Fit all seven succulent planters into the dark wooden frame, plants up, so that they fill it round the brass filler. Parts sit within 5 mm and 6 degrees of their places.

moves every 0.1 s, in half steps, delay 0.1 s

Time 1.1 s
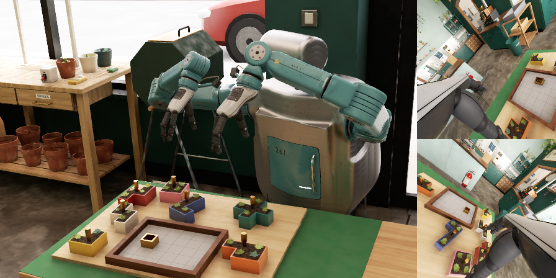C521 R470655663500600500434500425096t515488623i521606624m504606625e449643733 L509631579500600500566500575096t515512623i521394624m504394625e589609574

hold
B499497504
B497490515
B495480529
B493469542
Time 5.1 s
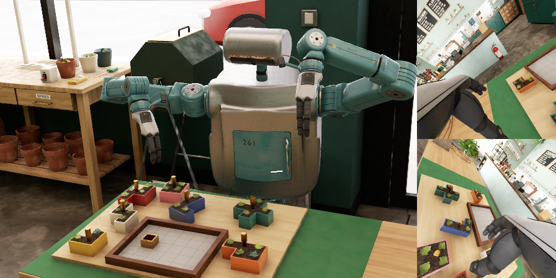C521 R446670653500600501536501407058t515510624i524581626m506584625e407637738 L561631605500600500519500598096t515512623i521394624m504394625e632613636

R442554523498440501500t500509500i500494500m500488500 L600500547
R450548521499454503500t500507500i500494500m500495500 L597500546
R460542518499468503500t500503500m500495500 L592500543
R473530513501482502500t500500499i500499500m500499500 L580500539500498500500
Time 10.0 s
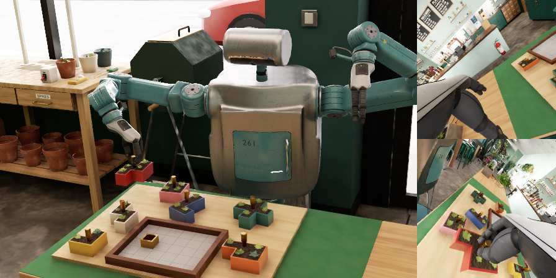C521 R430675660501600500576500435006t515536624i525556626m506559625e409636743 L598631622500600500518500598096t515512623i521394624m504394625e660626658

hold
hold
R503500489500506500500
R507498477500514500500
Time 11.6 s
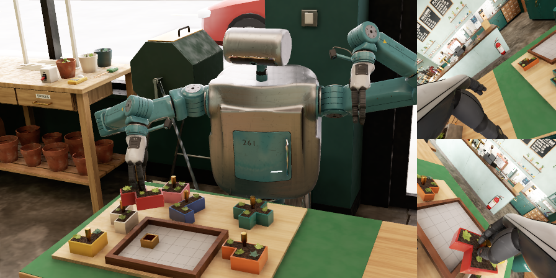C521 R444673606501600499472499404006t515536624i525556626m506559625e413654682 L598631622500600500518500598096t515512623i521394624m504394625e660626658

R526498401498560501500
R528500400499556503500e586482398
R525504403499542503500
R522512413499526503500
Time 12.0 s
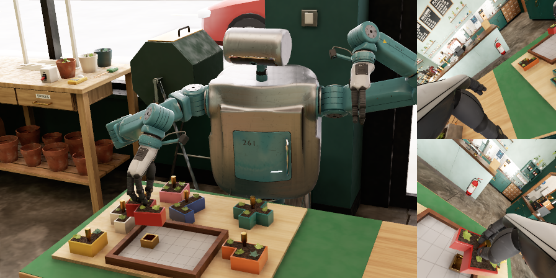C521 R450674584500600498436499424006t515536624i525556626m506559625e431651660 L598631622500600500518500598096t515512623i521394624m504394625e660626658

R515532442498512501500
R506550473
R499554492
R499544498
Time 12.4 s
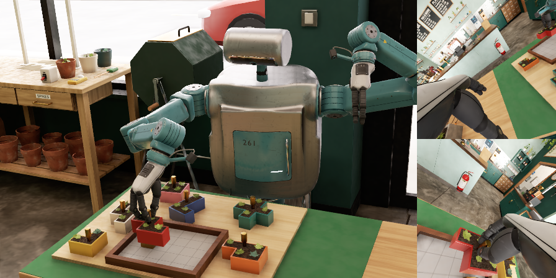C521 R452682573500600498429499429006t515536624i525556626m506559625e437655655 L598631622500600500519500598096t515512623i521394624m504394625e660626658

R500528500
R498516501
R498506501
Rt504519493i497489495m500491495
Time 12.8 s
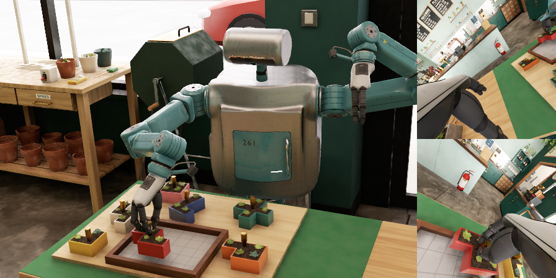C521 R452687573500600497430498429006t515536624i525556626m506559625e437657656 L598631622500600500518500598096t515512623i521394624m504394625e660626658

hold
hold
R501502502498498501500
R499506503
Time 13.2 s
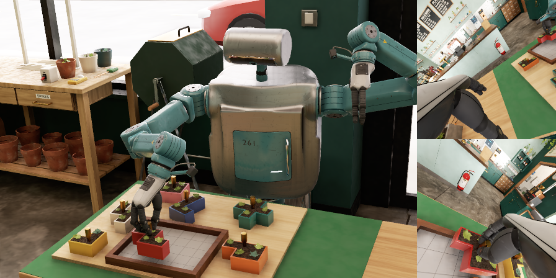C521 R452688573500600497430498429006t516536624i525556625m507558624e437658656 L598631622500600500518500598096t515512623i521394624m504394625e660626658

R499512503
R501512502
R501508504
R502502506
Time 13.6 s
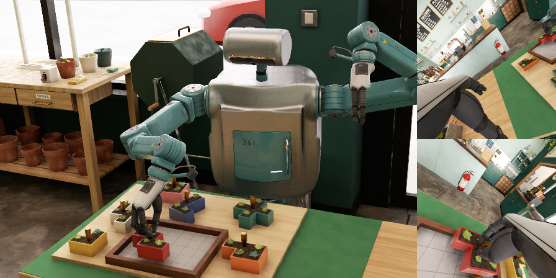C521 R452691574500600496430497428006t516536624i525556625m507558624e436659657 L598631622500600500518500598096t515512623i521394624m504394625e660626658

R502506506
R501510502
R500516500e497502503
R499518498e499502503
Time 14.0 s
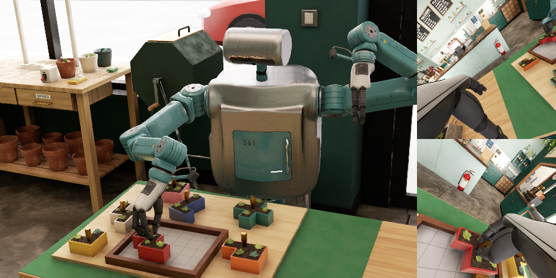C521 R452692574500600496430497428006t516536624i525556625m507558624e436660658 L598631622500600500518500598096t515512623i521394624m504394625e660626658

R497516499e499504503
R499510498
R500504500
hold
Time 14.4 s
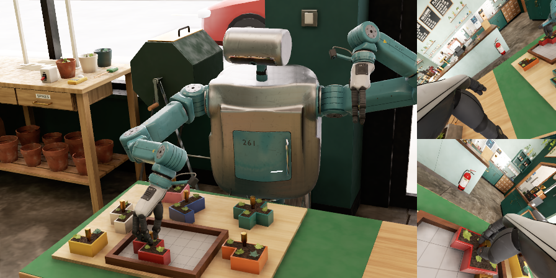C521 R452696574500600496430497428006t516536624i525556625m507558624e435661658 L598631622500600500519500598096t515512623i521394624m504394625e660626658

hold
hold
R500502500t502510497i498494498m499496498
Rt500499500i500499500m500499500
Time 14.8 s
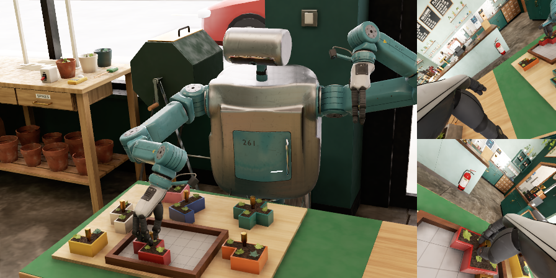C521 R452696574500600496430497428006t516536624i525556625m507558624e435661658 L598631622500600500518500598096t515512623i521394624m504394625e660626658

Ri500501500m500501500
Rt500498500i500501500m501501500
Rt500498500i500502500m500502500
Rt500497500i500503500m500503500
R500500500t500491500i500511500m500509500
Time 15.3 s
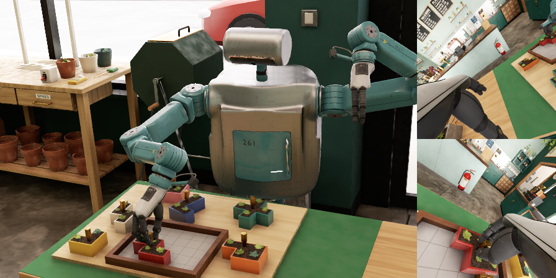C521 R452696574500600496430497428012t515533624i525559626m507561625e435661658 L598631622500600500518500598096t515512623i521394624m504394625e660626658

Rt500489500i499510499m500510500
Rt500493499i499506499m500506500
Rt500498500m500500501
Rt500501500m500498500
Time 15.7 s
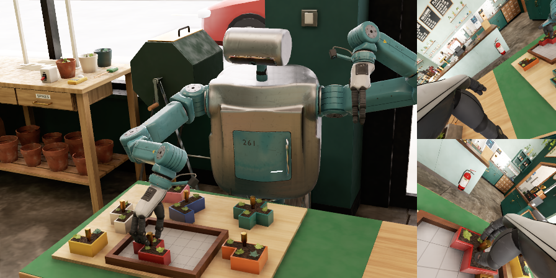C521 R452696574500600496430497428029t515524624i524568625m507569625e435661658 L598631622500600500518500598096t515512623i521394624m504394625e660626658

hold
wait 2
R500490500
R500474500
R503452501
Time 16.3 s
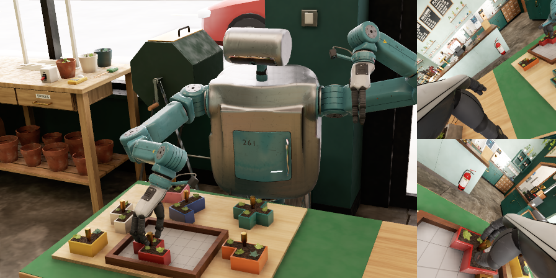C521 R452695574500600496430497428028t515525624i524568625m507568625e435660658 L598631622500600500518500598096t515512623i521394624m504394625e660626658

R508434506
R530432522501496502500
R555444539501492502500
R573472549500490500500
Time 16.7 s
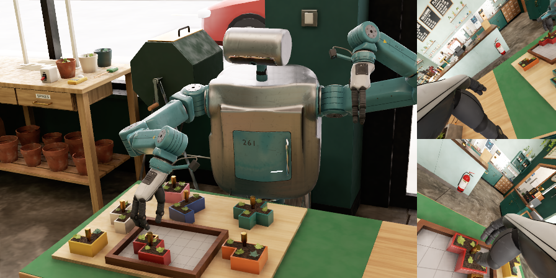C521 R456682577499600496432497427028t515525624i524568625m507568625e436655657 L598631622500600500518500598096t515512623i521394624m504394625e660626658

R582498557502488499500e502504499
R587510559504488501500e507504496
R590510561503488501500e510490492
R590510561502486499500e509472491
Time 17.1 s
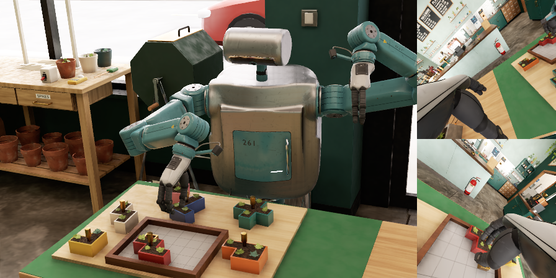C521 R474680589499600497438497421028t515525624i524568625m507568625e437655656 L598631622500600500518500598096t515512623i521394624m504394625e660626658

R588510561504486499500e513458487
R587512559504488499500e520452483
R587510559504488499500e529448480
R588510561504486499500e537448479
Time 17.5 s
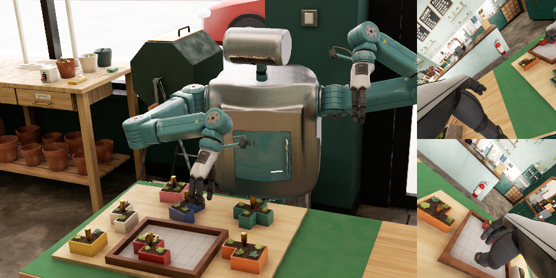C521 R493683602499600498446498416028t515525624i524568625m507568625e441645652 L598631622500600500518500598096t515512623i521394624m504394625e660626658

R588508561502486499500e548442480
R585508558502488499500e557436481
R580508556502490499500e565434485
R568508547502494499500e558442489
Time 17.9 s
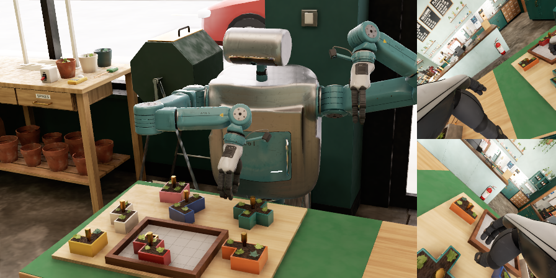C521 R510684614499600499454498411028t515525624i524568625m507568625e450635649 L598631622500600500518500598096t515512623i521394624m504394625e660626658

R554506537502496499500e554460492
R536504526
R521502514
R511502507
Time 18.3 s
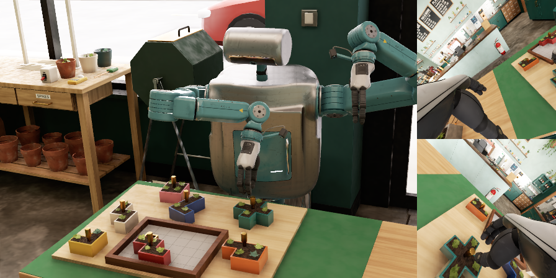C521 R522686623499600499456499410028t515525624i524568625m507568625e462627647 L598631622500600500519500598096t515512623i521394624m504394625e660626658

hold
hold
hold
R499514498
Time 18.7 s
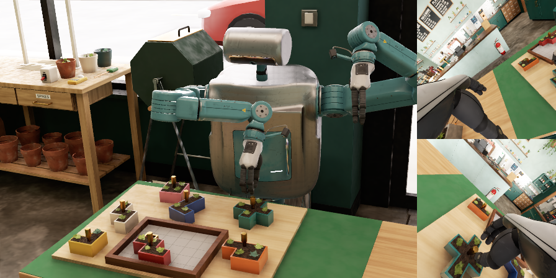C521 R523686623499600500457499410028t515525624i524568625m507568625e462627646 L598631622500600500519500598096t515512623i521394624m504394625e660626658

R499528498
R500542500
R502548499501500497500
R500540500
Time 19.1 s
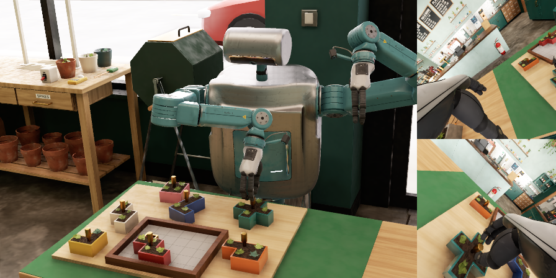C521 R523694623500600500457500410028t515525624i524568625m507568625e462632645 L598631622500600500518500598096t515512623i521394624m504394625e661626658

R500524500
R500510500
hold
hold
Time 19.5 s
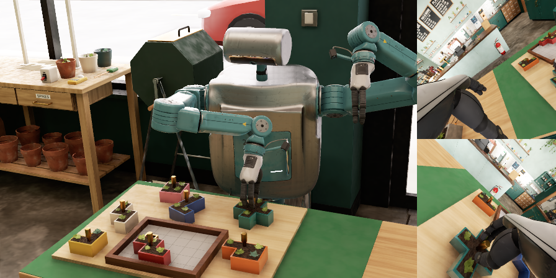C521 R523697623500600500457501410028t515525624i524568625m507568625e462634645 L598631622500600500518500598096t515512623i521394624m504394625e660626658

R500500500t500502500i500499500m500498500
Rt500505500i500497500m500496500
Rm500496500
Rt500504500i500497500m500496500
Rt500504500i500497500m500496500
Rt500504500i500497500m500496500
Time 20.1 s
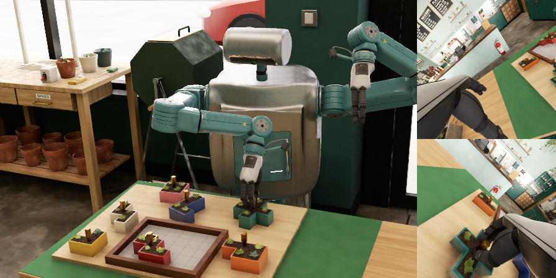C521 R523697623500600500457501410019t516530624i524565625m507563625e462634645 L598631622500600500518500598096t515512623i521394624m504394625e660626658

Rt500504500i500497500m500495500
Rt499504500i500496500m500495500
Rt499504500m500495500
Rt500499500i500496500m499500500
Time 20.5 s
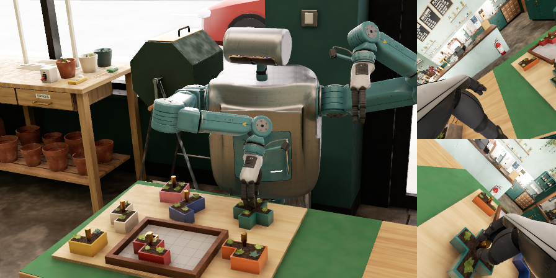C521 R523697623500600500457501410011t515534625i524561625m507558625e462634645 L598631622500600500518500598096t515512623i521394624m504394625e660626658

Ri500496501m500501500
Rt500505499i499500500m500497499
Rt501513496i499497498m500493497
Rt501516495i498495497m499492497
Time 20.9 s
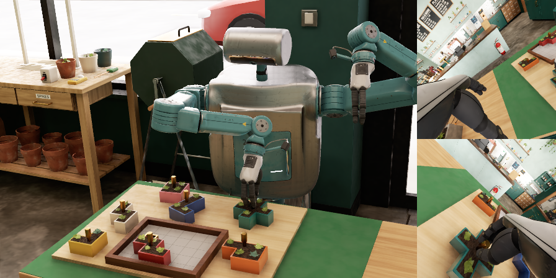C521 R523697623500600500457501410009t515534625i524560626m507558625e462634645 L598631622500600500518500598096t515512623i521394624m504394625e661626658

hold
R499492498
R499482498i499494498
R500462500m500493497e497472505
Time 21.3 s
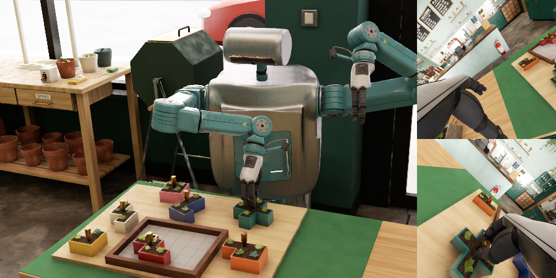C521 R523697623500600501457501410007t515536624i523560625m506557625e462633645 L598631622500600500518500598096t515512623i521394624m504394625e661626658

R501446502t501516494i499492497m500492496
R500434500t501518494m500491496
R500432500t501518493i498491497e496452514
R500446500e501452515
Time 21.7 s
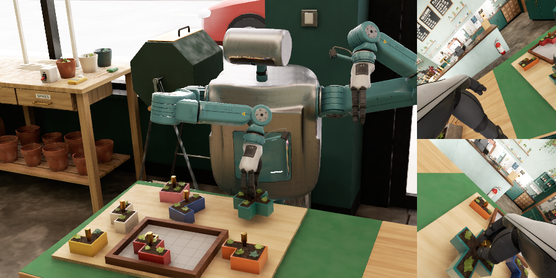C521 R523685623500600500457501410006t515536624i524560625m506557625e462625647 L598631622499600500518500598096t515512623i521394624m504394625e660626658

R500466500m499491495e502462512
R500484500e500476506
hold
hold
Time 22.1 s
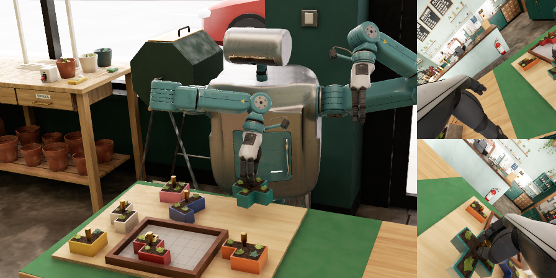C521 R523679623500600501456501410006t515537624i523560625m505556625e462620649 L598631622500600500518500598096t515512623i521394624m504394625e660626658

hold
R492498494500498500500
R479498486
R460498473498496501500
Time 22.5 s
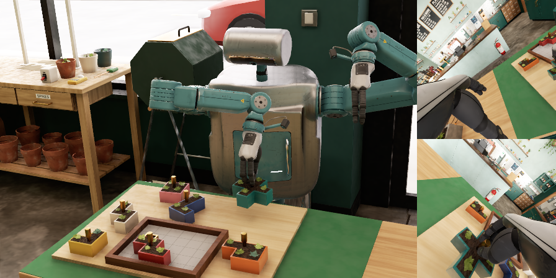C521 R522679622500600501457501410006t515537624i523560625m505556625e459620649 L598631622499600500518500598096t515512623i521394624m504394625e660626658

R443500462498492501500
R429498450498490501500
R418498445497490499500
R413496442497490499500
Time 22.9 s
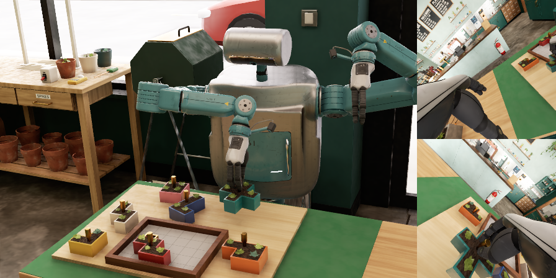C521 R511679615500600500462500408006t515537624i523560625m505556625e449622652 L598631622499600500519500598096t515512623i521394624m504394625e660626658

R411498441498490501500e432514537
R413498441498490501500e444512535
R415496440498488501500t500517494e447512537
R415496442498488501500e458514531
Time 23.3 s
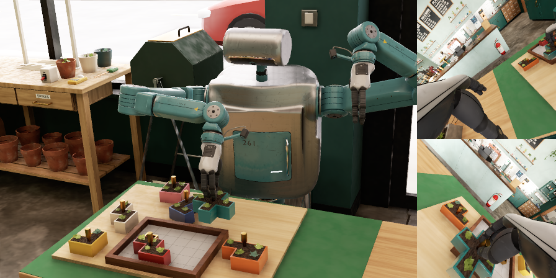C521 R492679602500600499469499405006t515537624i523560625m505556625e434625660 L598631622499600500519500598096t515512623i521394624m504394625e660626658

R418498445498490501500e465516527
R427498453498494501500e477512518
R438500459498496501500
R456508468
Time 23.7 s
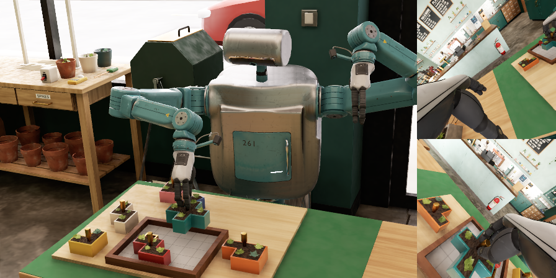C521 R475679590500600498476498403006t515537624i523560625m505556625e427628666 L598631622500600500518500598096t515512623i521394624m504394625e660626658

R470518478
R484518491
R494512496t499517493i499491497
R500506500
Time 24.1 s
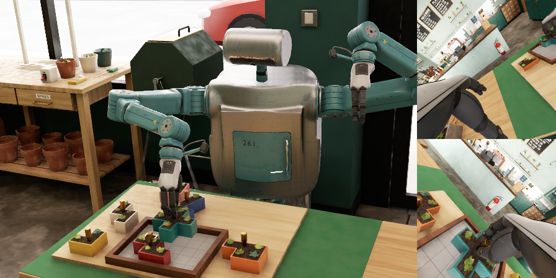C521 R467683585500600498477498403006t515537624i523560625m505556625e425632666 L598631622500600500518500598096t515512623i521394624m504394625e660626658

hold
hold
hold
R499502503499504498500
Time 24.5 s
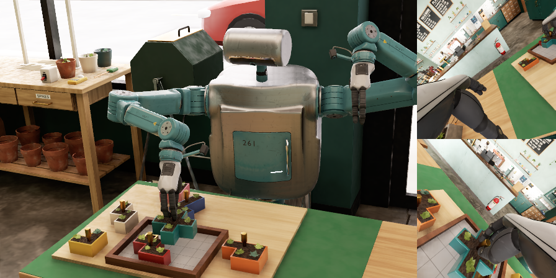C521 R467684585500600497477498403005t514537624i524560625m505556625e425632666 L598631622500600500518500598096t515512623i521394624m504394625e660626658

R499508503499510496500
R499514503
R501516502
R500516500
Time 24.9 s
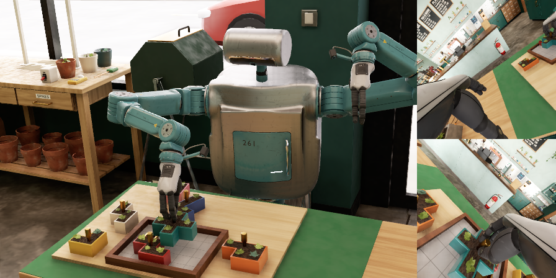C521 R467686585502600497472498404005t514537624i524560625m505556625e425633666 L598631622500600500518500598096t515512623i521394624m504394625e660626658

R500514500
R500508500
hold
hold
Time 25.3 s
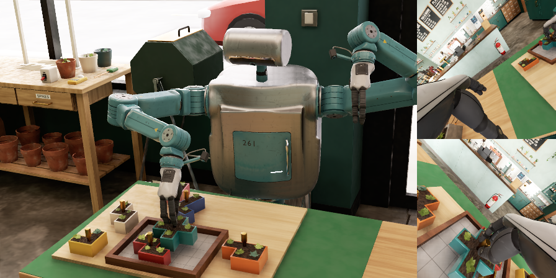C521 R467689585502600497472498404005t514537624i524560625m505556625e425635666 L598631622500600500518500598096t515512623i521394624m504394625e660626658

R501500502498508501500
R501502504496516501500
R501506504
R500510500
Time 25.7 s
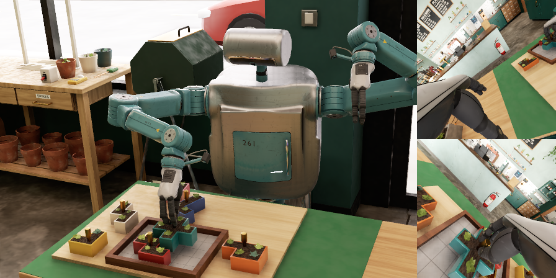C521 R467689586501600496467496406005t514537624i524560625m505556625e425635666 L598631622500600500518500598096t515512623i521394624m504394625e660626658

R497516499
R497518497
R496518495e503502497
R496516495
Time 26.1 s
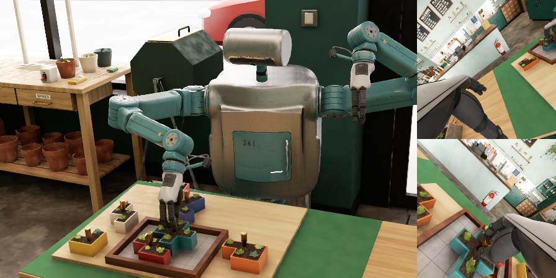C521 R467693585501600495466496406005t514537624i524560625m505556625e426637665 L598631622500600500518500598096t515512623i521394624m504394625e660626658

R499512498
R500510500500502500500
hold
hold
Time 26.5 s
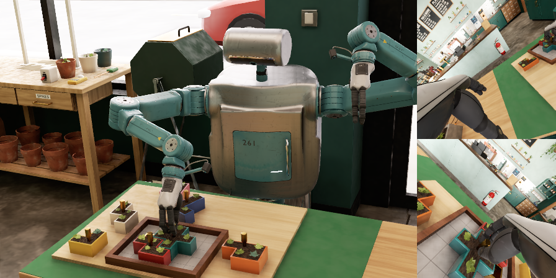C521 R466696585501600495465496406005t514537624i524560625m505556624e426637665 L598631622500600500519500598096t515512623i521394624m504394625e660626658

R500502500t501513496i498493498m500494498
Rt500504499i499498499m500498499
Rt500499500i500501500m500501500
Rt500499500i500501500m500501500
Rt500498500i500502500m500502500
Rt500498500i500502500m500502500
Rt500494500i500506500m500507500
Rt501492500i500507500m501511500
